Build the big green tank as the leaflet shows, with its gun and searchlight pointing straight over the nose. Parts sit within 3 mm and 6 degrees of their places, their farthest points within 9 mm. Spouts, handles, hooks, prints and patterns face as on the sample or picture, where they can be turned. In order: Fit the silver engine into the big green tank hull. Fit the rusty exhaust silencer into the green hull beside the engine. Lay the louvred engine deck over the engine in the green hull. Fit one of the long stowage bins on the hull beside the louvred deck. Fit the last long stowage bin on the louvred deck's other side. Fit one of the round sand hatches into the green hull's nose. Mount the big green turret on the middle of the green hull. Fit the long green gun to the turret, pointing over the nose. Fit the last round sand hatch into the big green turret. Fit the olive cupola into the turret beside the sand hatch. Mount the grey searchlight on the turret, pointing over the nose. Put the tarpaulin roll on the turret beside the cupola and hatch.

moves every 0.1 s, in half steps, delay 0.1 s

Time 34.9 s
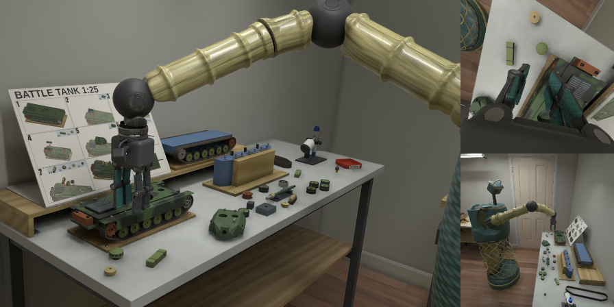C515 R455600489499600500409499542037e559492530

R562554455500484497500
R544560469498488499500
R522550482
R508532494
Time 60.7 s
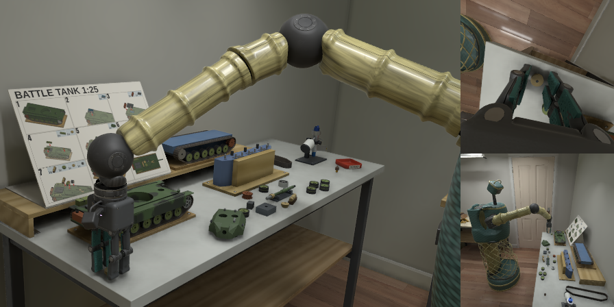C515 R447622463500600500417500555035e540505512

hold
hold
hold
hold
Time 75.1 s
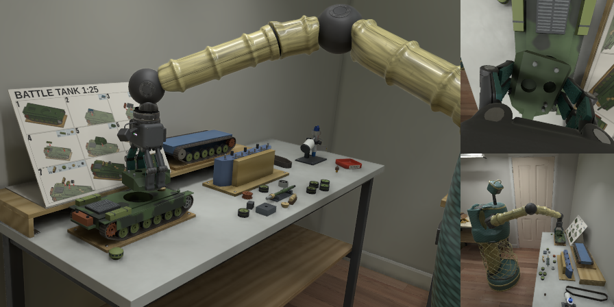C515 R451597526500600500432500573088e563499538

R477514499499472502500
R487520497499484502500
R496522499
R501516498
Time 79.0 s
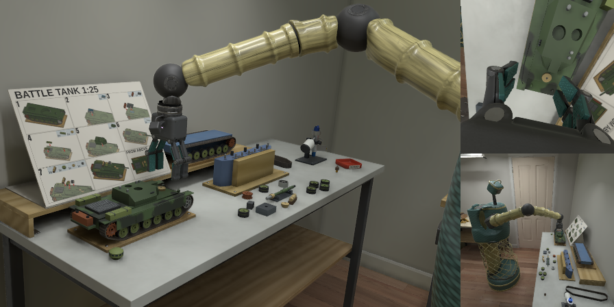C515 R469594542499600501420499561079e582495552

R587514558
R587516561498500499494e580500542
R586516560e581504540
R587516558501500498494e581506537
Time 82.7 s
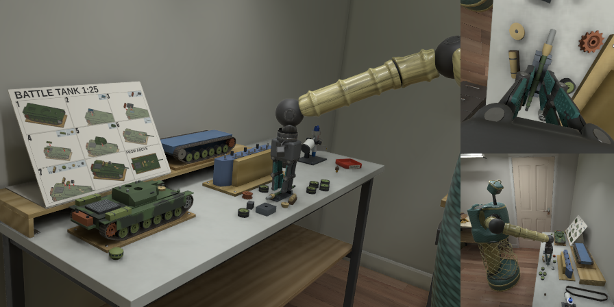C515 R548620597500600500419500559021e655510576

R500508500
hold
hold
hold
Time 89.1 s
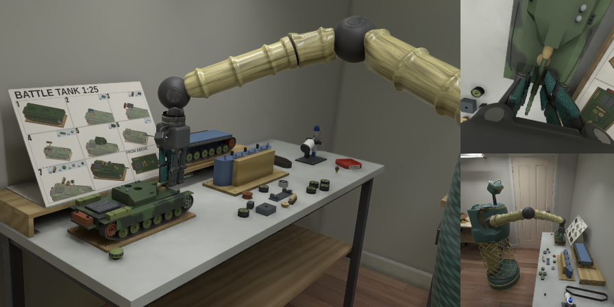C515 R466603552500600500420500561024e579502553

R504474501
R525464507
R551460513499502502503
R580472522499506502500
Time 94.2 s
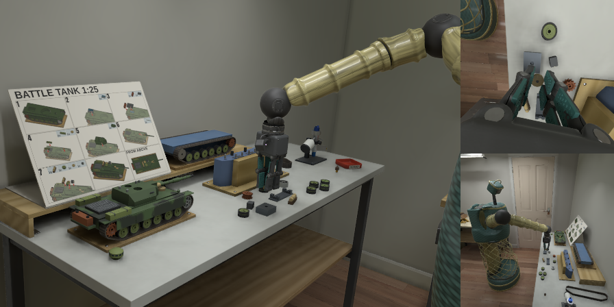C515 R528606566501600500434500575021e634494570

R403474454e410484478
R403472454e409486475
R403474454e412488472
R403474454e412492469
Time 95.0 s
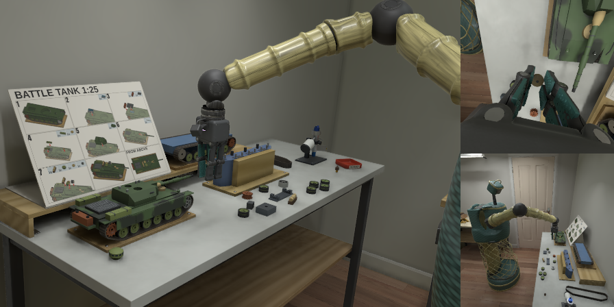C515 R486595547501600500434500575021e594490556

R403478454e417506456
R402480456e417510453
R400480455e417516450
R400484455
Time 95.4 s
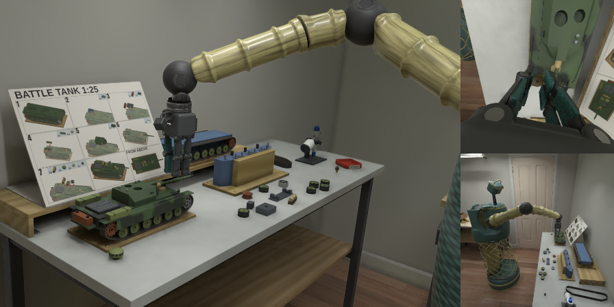C515 R465591537501600500434500576021e576493546

R403488454
R414498460
R428510467
R458520481e464530478
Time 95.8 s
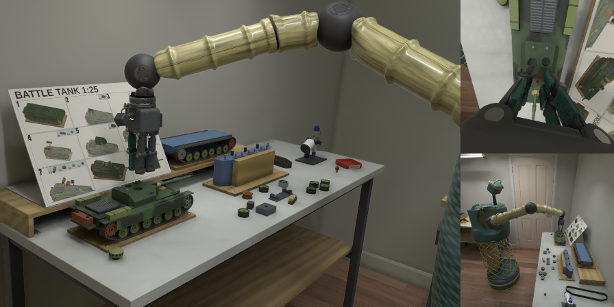C515 R445589528501600500434501576021e559498534

R487524494
R502516504
hold
hold
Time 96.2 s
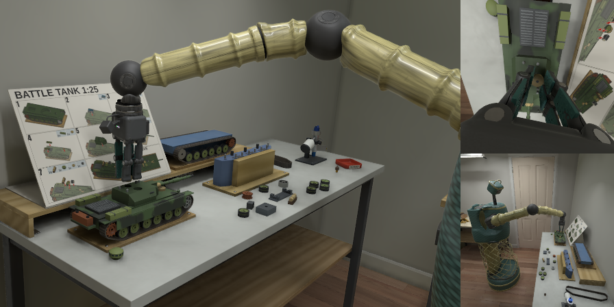C515 R442593527500600500435500576021e557501534

hold
hold
hold
hold
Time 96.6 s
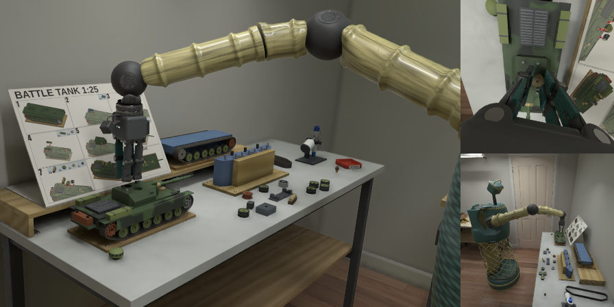C515 R442593526500600500434500576021e557501534

hold
hold
R503500500
hold
hold
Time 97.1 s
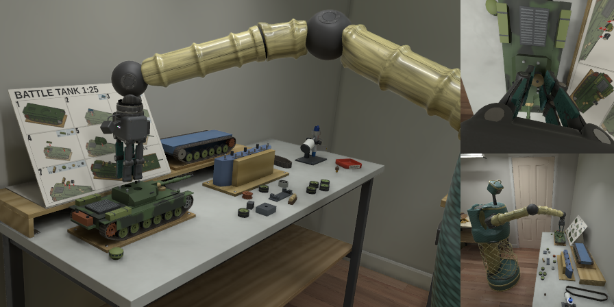C515 R442593527500600500434500576021e558501534

hold
R497510500
R497518500
R500518500
R500510500
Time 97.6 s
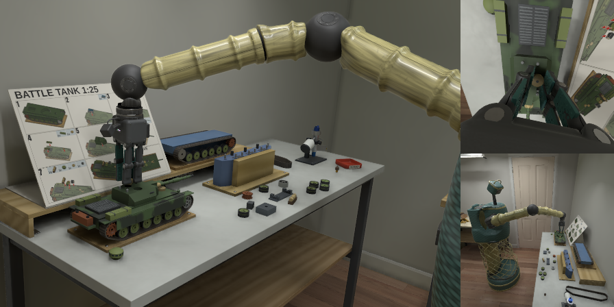C515 R442596527500600500434500576021e557502534

R500504500
R500506500
R500510500
R500512500
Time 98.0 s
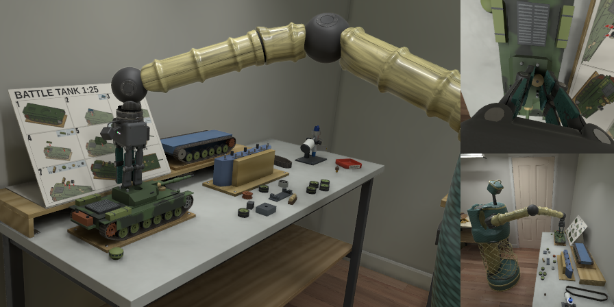C515 R442597527500600500434500576021e557503534

R501512498
hold
hold
R500510500
R500514500
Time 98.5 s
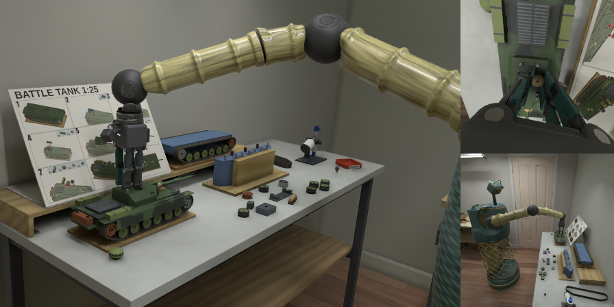C515 R442598527500600500434500576021e557503534

hold
hold
R500508500
R500504500500500500510
R500502500500500500507
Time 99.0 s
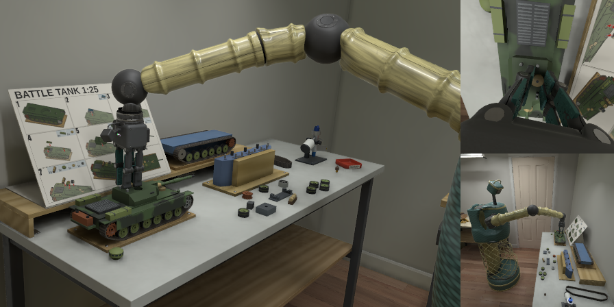C515 R442598527500600500435500576022e557503534

hold
hold
R500498500
R500488500
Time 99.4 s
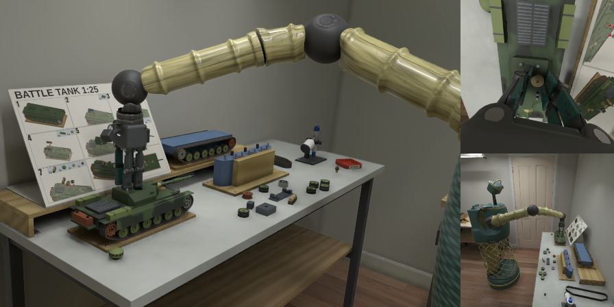C515 R442599527500600500434500576028e557503534

R501476498
R502466488500490500500
R502464478500480500503e507486501
R501474470500472500500e502494501
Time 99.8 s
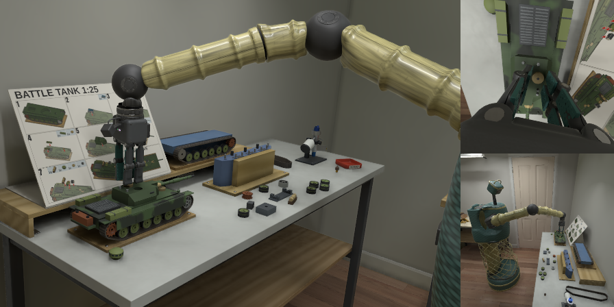C515 R442593525500600500431500572028e558500534

R502488466501466498503
R503498461501462498500
R502498460500462500500
R503500461498462499500
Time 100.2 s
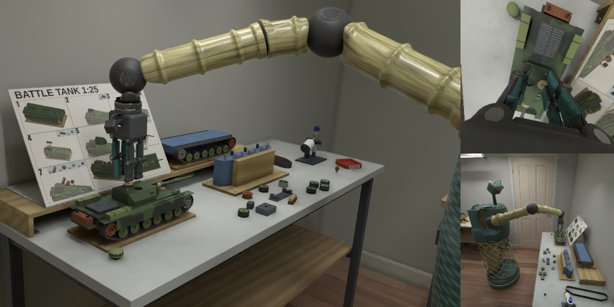C515 R442591518500600501415500552032e558499533

R505502463498462499500
R503504461500464500500e497506500
R502504460500464500504e497508500
R502504463500462500500e496508499
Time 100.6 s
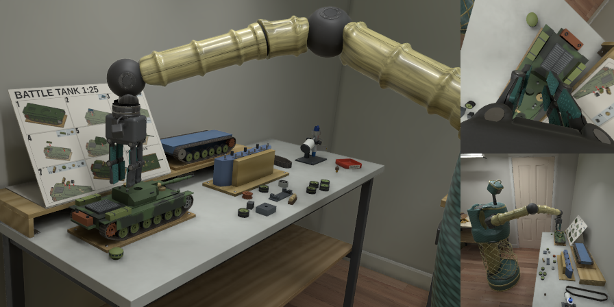C515 R443591510500600500404500526032e557500533

R503504461500462500505
R503506461500464500500
R502506463500464500500
R503508461498462499500
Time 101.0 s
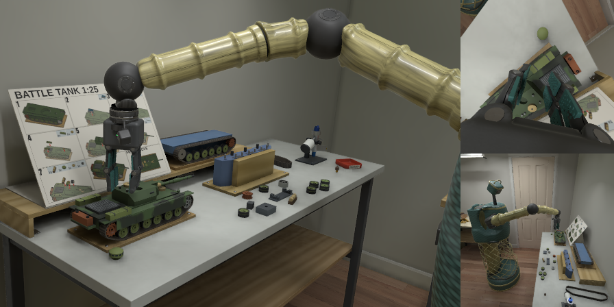C515 R444592501500600500400500499038e556501531

R503510461498462499503e491512498
R503512461500462500500e491514498
R502514463500464500500e490514497
R503518461500464500500e489512494
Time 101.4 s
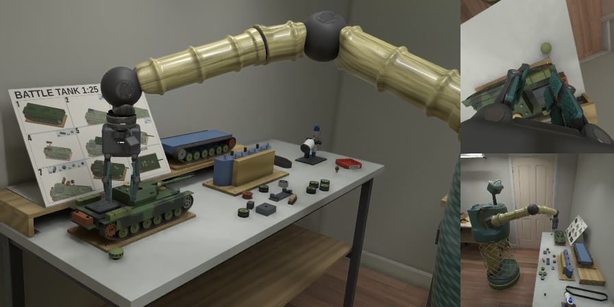C515 R444595493500600500405500470041e554503531

R502524463500462500503e489514494
R502536463500462500500e487524494
R504546464500464500500e485528496
R503560468500470500500e483536496
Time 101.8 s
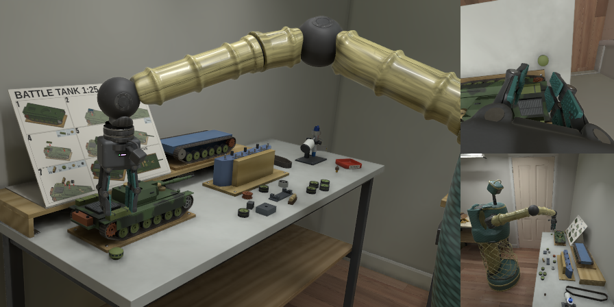C515 R445601485500600500417500445044e551508529

R502566476500478500500e483538496
R501558486500488500500
R500536497
R500514500
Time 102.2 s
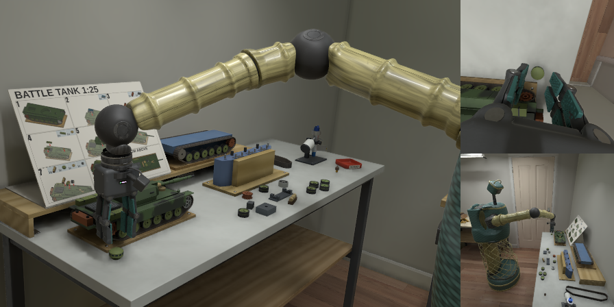C515 R445614481500600500425500434044e548514529

hold
hold
hold
R500508500500500500497
R500516500
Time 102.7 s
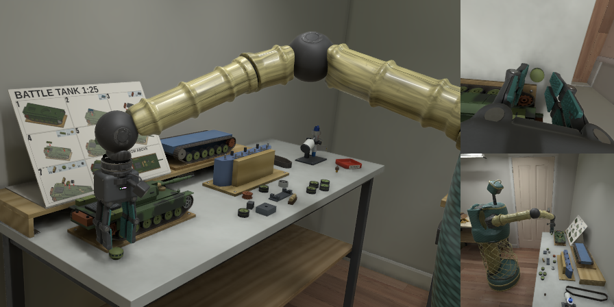C515 R445615481500600500425500434044e548514528

R500522500
R500524500
R501522498
R500518497
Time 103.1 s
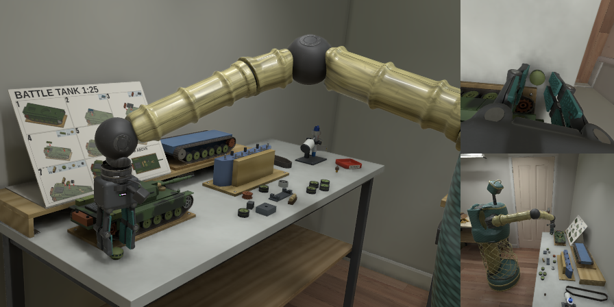C515 R445620481500600500425500434041e547517528

R498510499
hold
hold
hold
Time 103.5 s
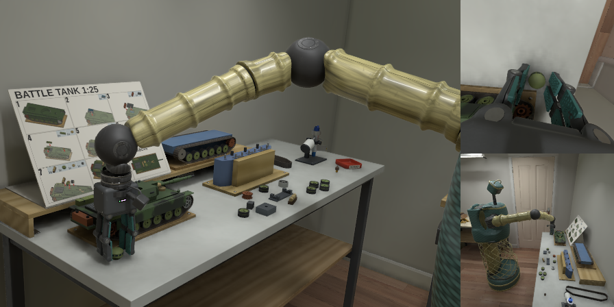C515 R445621481500600500425500434041e546517528

R501498498
R501498498500500500485
hold
hold
hold
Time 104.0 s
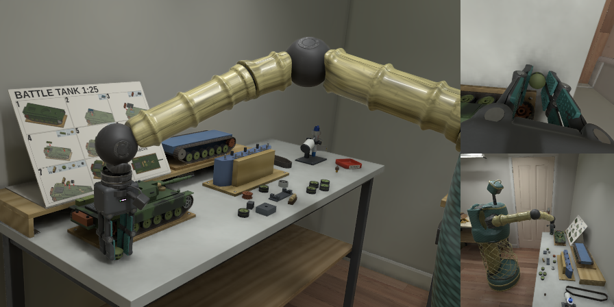C515 R445621481500600500425500434028e547517528

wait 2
R500488500
R500474500e506494505
R502452501
R503434505498498499500
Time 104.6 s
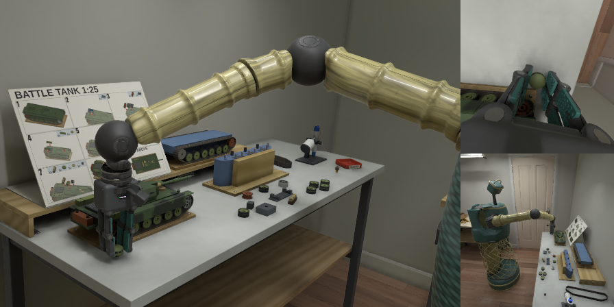C515 R445618481500600500425500434028e548515529

R502414517500496500500
R502408533500494500500e527460517
R506418556500490500500e530474527
R508438576498486499500e535484533
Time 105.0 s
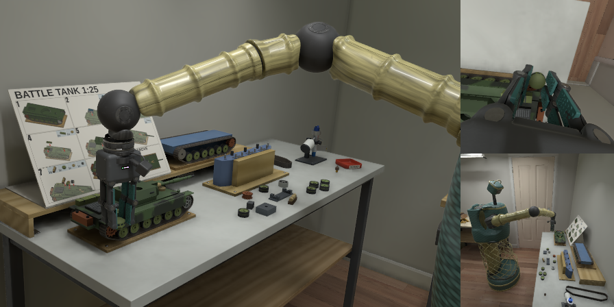C515 R446599486500600500428500431028e554507532

R508456592498482499500e535494536
R508466597500480500500e534502538
R510476598501480498500e533506535
R510482598501480498500e529508531
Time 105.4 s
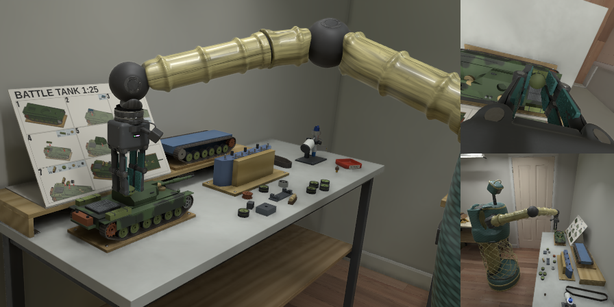C515 R447590506500600500438500422028e561506540

R507496586500484500500
R504510568500488500500
R502520538500492500500
R501524511
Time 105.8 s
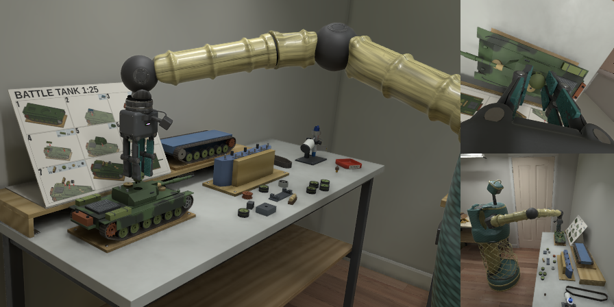C515 R449590523500600499447499415028e565509545

R501516498
R500504497503500500500
hold
hold
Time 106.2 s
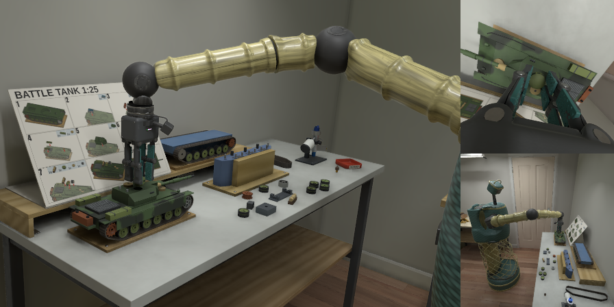C515 R449593524500600500448500415028e565510545

hold
R500506497
R498514496
R497514497
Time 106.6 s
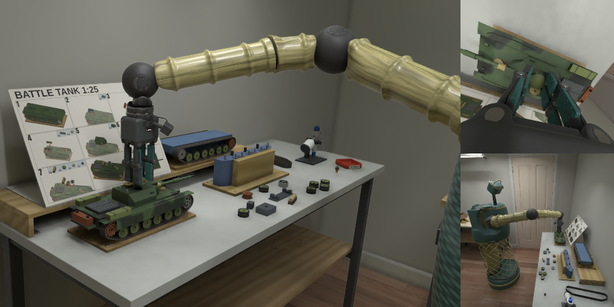C515 R449594523500600500447500415028e564510545

R498508499
R500504500
R501506498
R500510500
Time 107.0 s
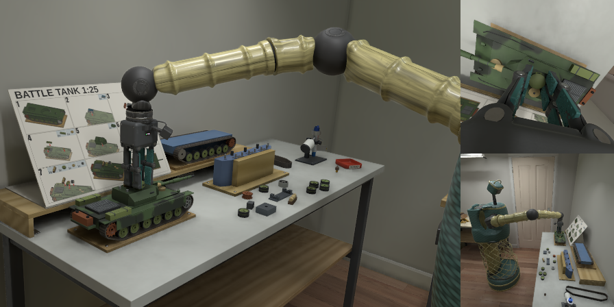C515 R449596523500600500447500415028e564511545

R500514500e503512505
hold
hold
hold
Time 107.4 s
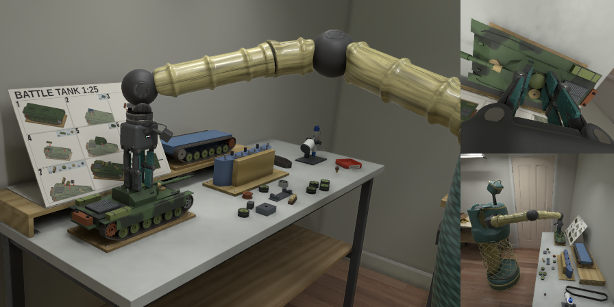C515 R449597523500600500447500415028e564512545

R501510498
R500514500
R500516500
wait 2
R500508500
R500504500498500499504
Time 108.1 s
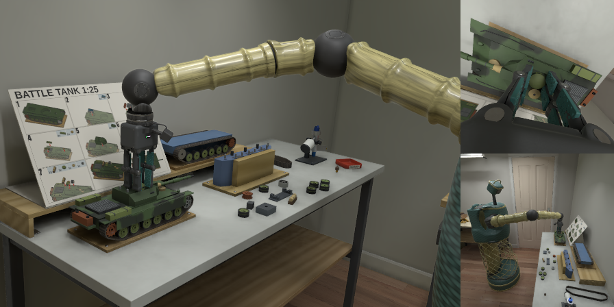C515 R449597523500600500447500415028e564512545

R500502500
hold
hold
R501496498
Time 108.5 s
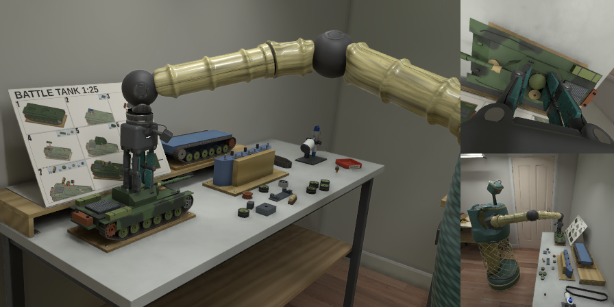C515 R448598523500600499447499415032e564512545

R501488498
R502478501
R511460506
R524450515502498501500e529474516
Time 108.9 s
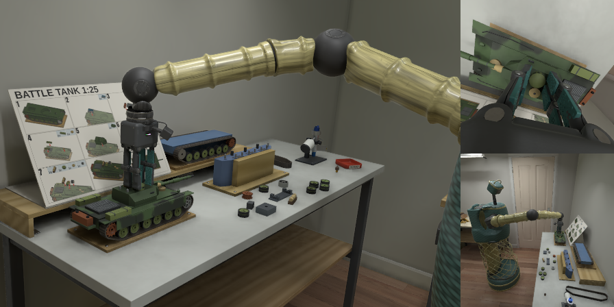C515 R449595523500600499447500415032e566510545

R550466533500494500500e552480535
R576490549500492500500e568490550
R587500558500492500500e584490556
R588502556498492499503e583496553
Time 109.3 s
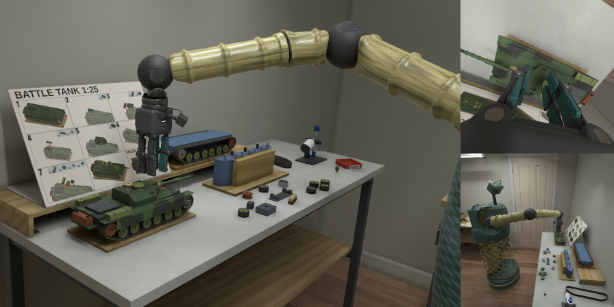C515 R461589532499600500451500413032e580506555

R587506555500492497500e582502549
R585516554500492497500e583504544
R583526553498492499500e580512542
R582534554500492500500e579516539
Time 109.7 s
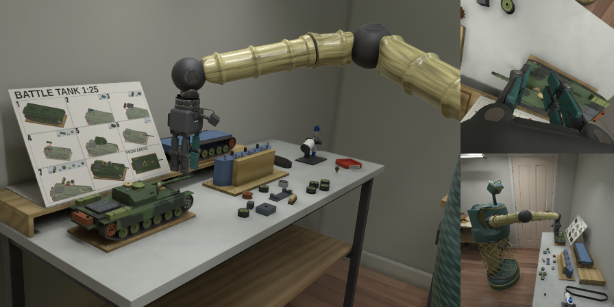C515 R480591544500600500457500410035e598507565

R581536553500492500500e577516535
R580536550500492497500e577520532
R582536551500492497500e577522529
R581536553500492500500e579522526
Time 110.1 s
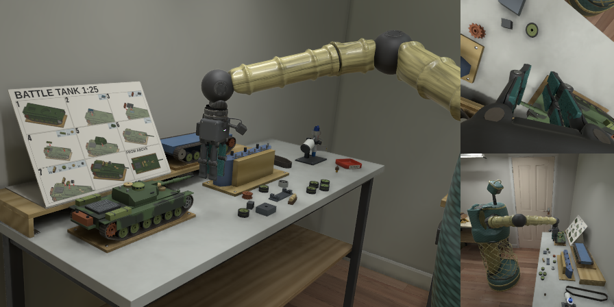C515 R497599555500600500462500407035e616511572

R579536552500492500500e579522523
R576538549500492500500e574522520
R564542542501494498500e560524515
R548544529500496497500
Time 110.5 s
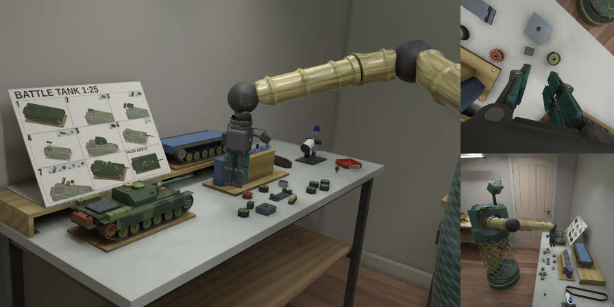C515 R514607567499600500468500405035e632516577

R526540516
R507528504500498500500
R500512497
R500502497
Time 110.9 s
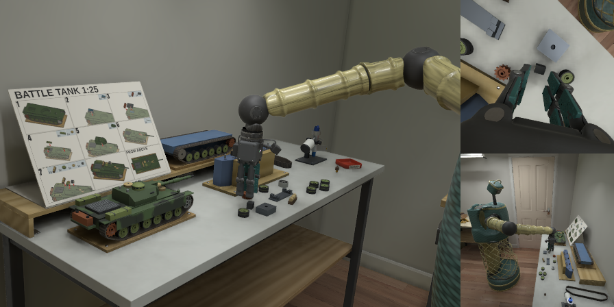C515 R519615570500600500470500405035e634519578

hold
hold
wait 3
R498498499
R497498497
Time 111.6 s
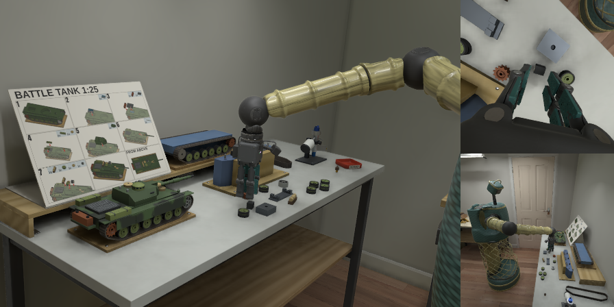C515 R519615570500600500470500405035e634519578

hold
hold
hold
R501508498
R500516497
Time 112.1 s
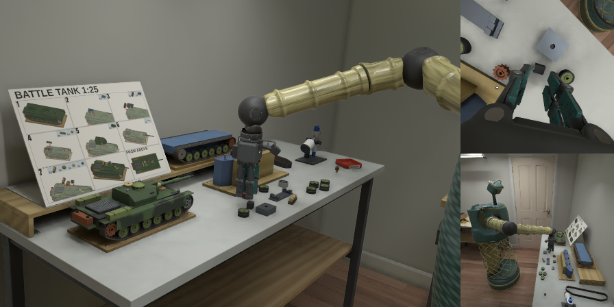C515 R519615570500600500470500405035e633519578

R500522497
R498524499
R498522499
R501518498e496512502
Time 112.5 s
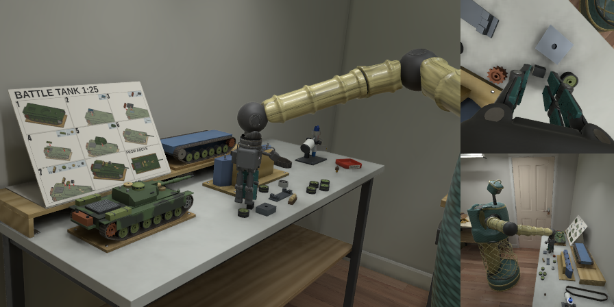C515 R519620569500600500470500405035e632520578

R501510498e503512503
hold
hold
hold
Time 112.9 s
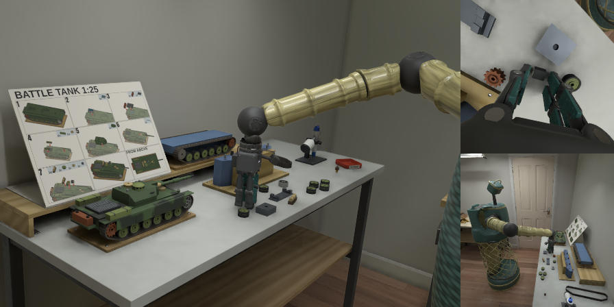C515 R519622569500600500470500405035e632522578

R498498499500500500483
hold
hold
hold
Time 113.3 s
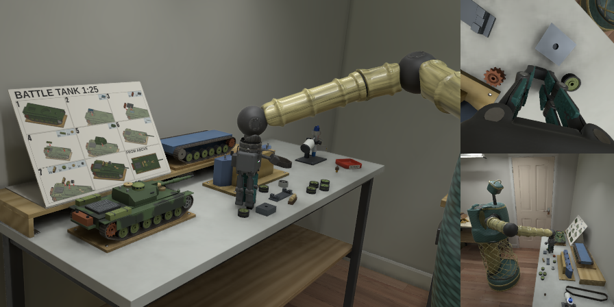C515 R519621569500600500470500405021e632522578

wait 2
R501488498
R500474497
R494452495500502500500
R484436492
R458434481501504498500e469474490
